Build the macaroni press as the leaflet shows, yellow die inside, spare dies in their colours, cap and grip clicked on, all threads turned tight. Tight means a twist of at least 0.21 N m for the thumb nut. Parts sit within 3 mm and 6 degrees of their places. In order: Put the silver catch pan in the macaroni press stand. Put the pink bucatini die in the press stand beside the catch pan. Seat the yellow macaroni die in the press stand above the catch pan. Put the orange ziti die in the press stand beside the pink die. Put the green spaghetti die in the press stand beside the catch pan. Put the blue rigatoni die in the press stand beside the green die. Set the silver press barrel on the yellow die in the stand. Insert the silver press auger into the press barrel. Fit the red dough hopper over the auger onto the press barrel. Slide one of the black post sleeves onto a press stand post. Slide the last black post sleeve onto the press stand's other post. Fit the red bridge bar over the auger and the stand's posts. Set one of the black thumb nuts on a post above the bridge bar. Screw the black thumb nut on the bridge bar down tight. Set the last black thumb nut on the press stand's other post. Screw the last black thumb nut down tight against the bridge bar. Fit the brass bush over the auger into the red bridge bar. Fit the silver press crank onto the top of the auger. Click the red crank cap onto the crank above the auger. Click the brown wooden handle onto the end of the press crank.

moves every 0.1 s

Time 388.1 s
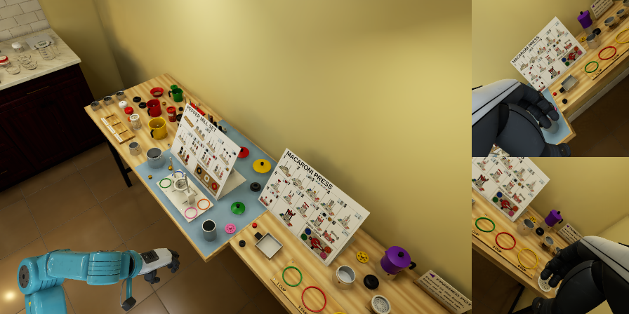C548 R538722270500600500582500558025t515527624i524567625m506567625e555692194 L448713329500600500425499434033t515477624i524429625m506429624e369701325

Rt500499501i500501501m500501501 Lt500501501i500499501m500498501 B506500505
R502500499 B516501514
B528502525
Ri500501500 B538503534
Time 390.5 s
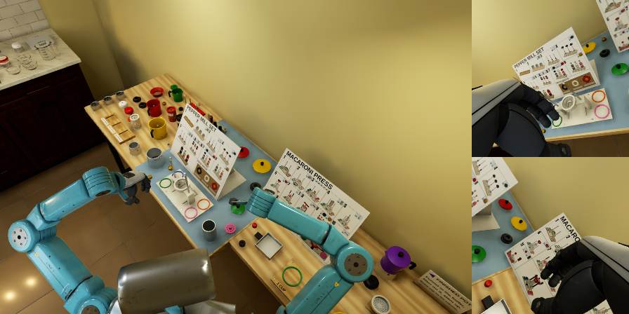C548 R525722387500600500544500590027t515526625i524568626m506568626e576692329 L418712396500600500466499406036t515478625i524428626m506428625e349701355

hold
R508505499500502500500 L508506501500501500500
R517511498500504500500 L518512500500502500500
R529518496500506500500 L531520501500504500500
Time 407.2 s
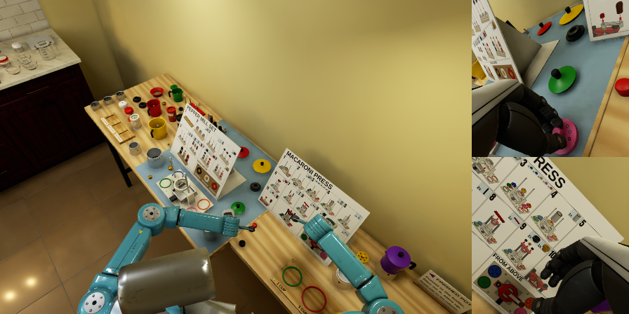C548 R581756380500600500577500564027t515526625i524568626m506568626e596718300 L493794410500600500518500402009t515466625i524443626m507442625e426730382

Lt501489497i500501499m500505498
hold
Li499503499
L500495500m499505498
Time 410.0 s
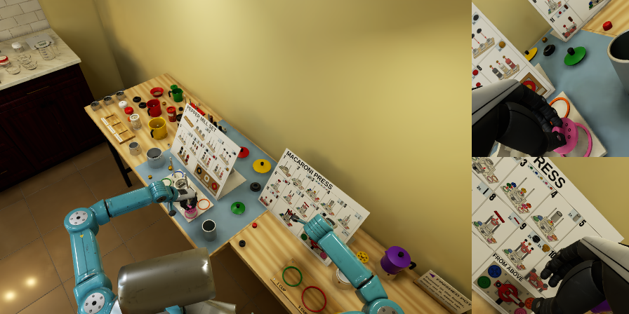C548 R581756380500600500577500564027t515526625i524568626m506568626e596718300 L448784429501600500424500435006t516463625i523441625m506443626e368728376

hold
L499507499
L498513499501500500500e498502499
L498514499
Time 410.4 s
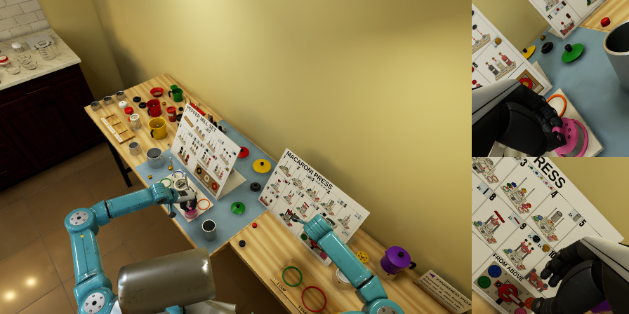C548 R581756380500600500577500564027t515526625i524568626m506568626e596718300 L447788429500600500424500435006t516463625i523441625m506443626e368729376

L500510500
L500508500
L500507500
L500505500
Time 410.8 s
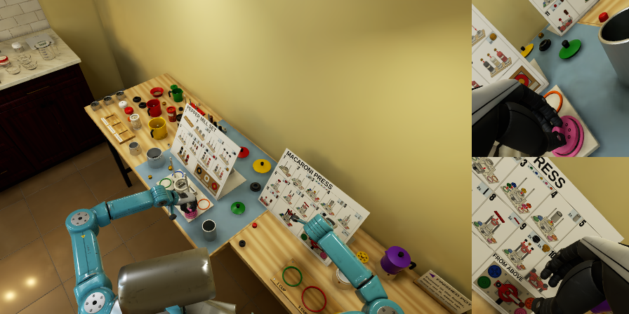C548 R581756380500600500577500564027t515526625i524568626m506568626e596718300 L447791429500600500424500435006t516463625i523441625m506443626e368730376

L500503500
L500502500
L500501500
hold
hold
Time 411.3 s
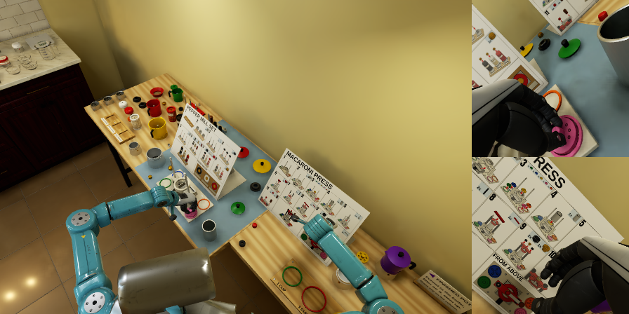C548 R581756380500600500577500564027t515526625i524568626m506568626e596718300 L447792429500600500424501435006t516463625i523441625m506443626e368731376

R500491500 Lt499495498i500503499m500503498
R500480500 Lt500499500i500500501m500501500
R500466500 Lt500501500i500499500m500499500
R500456500 L500499500t500501500i500498500m500498500
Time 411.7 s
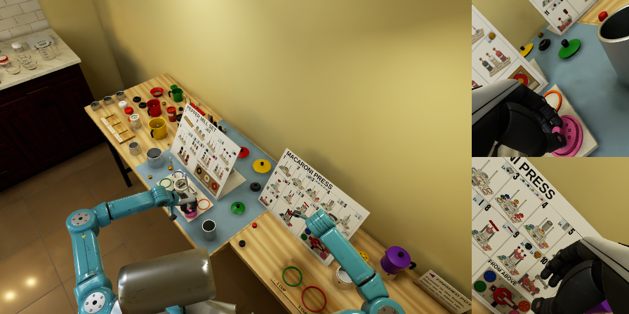C548 R581746380500600500577500564027t515526625i524568626m506568626e596716301 L447791429500600500424501435008t516465625i524440626m506442626e368731376

R500451501 L500492500t500502500i500497500m500497500
R500453500 L500485499t500503500i500497500m500497500
R501463500 L497482497500499500500t500509500i500492500m500491500
R504474500 L493484494500497500500t500509500i500492500m500491500
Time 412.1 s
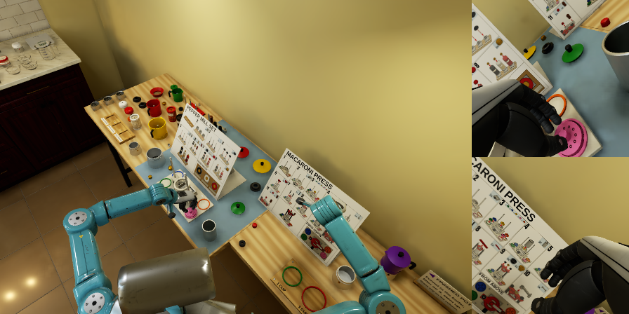C548 R581728380500600500577500564027t515526625i524568626m506568626e594710304 L446786428500600500425500434020t516470625i524435626m506436626e367729376

R514480499e499493497 L485484487500492500500i500495500
R526480498e500495494 L478482479500487500500m500498500
R539482497e502500491 L471480474500483500500
R548486497e502501492 L467480473499481500500
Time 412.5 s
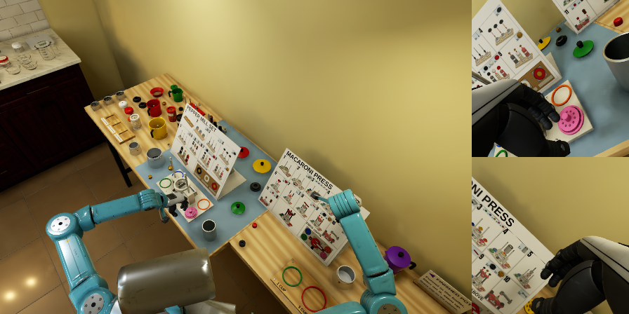C548 R593721379499600500576501564027t515526625i524568626m506568626e594708303 L436778419500600501439501421028t515475625i524431626m506432626e357725369

R553493498 L465480474499480500500
R554500497 L464481476499480501500
R552511497 L463481479500480501500
R548521497 L463482481500481500500
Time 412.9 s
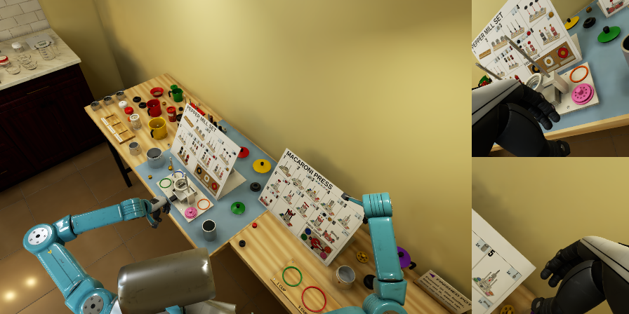C548 R615722378499600499576501565027t515526625i524568626m506568626e595710300 L421770410500600501464501407028t515475625i524431626m506432626e346723358

R541532498 L462482483499481500500
R534540498 L461483484499480500500
R526547499 L461483487499480500500
R519550499 L461483489499480501500
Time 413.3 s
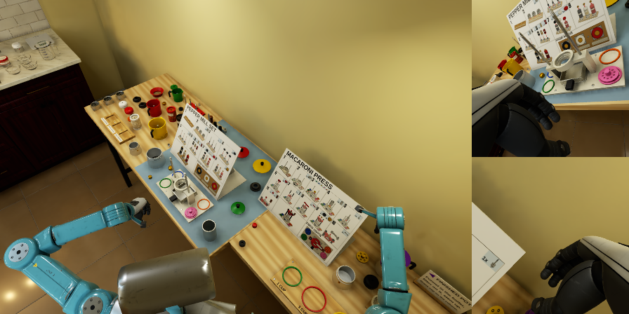C548 R628739377500600499576501564027t515526625i524568626m506568626e597717295 L405763404501600500492501400028t515475625i524431626m506432626e338722346

R512553499 L460483491499480501500
R507554500 L459483493500481501500
R503555500501500500500 L458483496500481500500
R500555500 L457483498500480500500
